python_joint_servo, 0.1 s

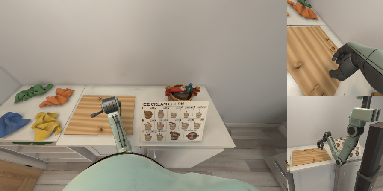R joints 4 11 129 -2 -103 1, 568 -22 148, 1 -1 -100, 99 -10 1, 37, tips 19 28 148, 31 85 150, 8 84 150, -13 48 79. Torso joints 723. Base. Head -25 49. Camera 101 -34 791, 60 -28 -75, -43 -90 0
arm.servo_j([0.070, 0.199, 2.260, -0.031, -1.805, 0.013])
arm.gripper.move(0.037)
arm.move_thumb(0.019, 0.028, 0.148)
arm.move_index(0.031, 0.085, 0.150)
arm.move_middle(0.008, 0.084, 0.150)
arm.move_ring(-0.013, 0.048, 0.079)
torso.move(0.723)
base.move(0.000, 0.000, 0.000)
head.move(-0.443, 0.849)

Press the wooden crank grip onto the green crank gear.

arm.servo_j([-0.064, 0.158, 2.265, -0.098, -1.779, 0.107])
arm.gripper.move(0.038)
head.move(-0.442, 0.849)
